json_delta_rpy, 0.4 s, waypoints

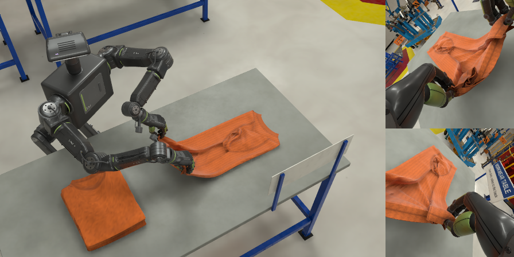R 646 -92 162, 4 -1 -100, 55 84 1, 3, tips 16 41 122, 21 59 125, 4 59 124, -13 54 122, -28 56 110. L 453 9 159, 0 0 -100, -75 -67 0, 0, tips 16 -44 122, 21 -57 125, 4 -55 124, -12 -53 121, -27 -54 109. Base. Camera 1233 -1000 1721, -33 55 -77, 87 50 -1

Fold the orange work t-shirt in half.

{"right": {"position": {"x": 13.9, "y": 15.5, "z": 23.8}, "rotation": {"roll": -0.8, "pitch": -1.0, "yaw": -1.8}, "grip": 0.00, "thumb": {"thumb_x": 2.1, "thumb_y": 14.7, "thumb_z": -6.0}, "index": {"index_x": -0.9, "index_y": -10.9, "index_z": -4.0}, "middle": {"middle_x": 0.4, "middle_y": -4.5, "middle_z": -1.9}, "ring": {"ring_x": 0.0, "ring_y": -0.3, "ring_z": -0.1}, "little": {"little_x": 0.1, "little_y": 0.0, "little_z": 0.0}}, "left": {"position": {"x": 2.7, "y": 23.8, "z": 23.0}, "rotation": {"roll": 0.3, "pitch": 0.2, "yaw": 5.4}, "thumb": {"thumb_x": 1.6, "thumb_y": -13.7, "thumb_z": -5.9}, "index": {"index_x": -0.7, "index_y": 11.1, "index_z": -4.1}, "middle": {"middle_x": 0.3, "middle_y": 2.8, "middle_z": -1.1}, "ring": {"ring_x": 0.0, "ring_y": 0.2, "ring_z": -0.1}, "little": {"little_x": 0.1, "little_y": 0.0, "little_z": 0.0}}, "base": {"forward": 0.0, "left": -0.1, "turn_left": 0.0}}
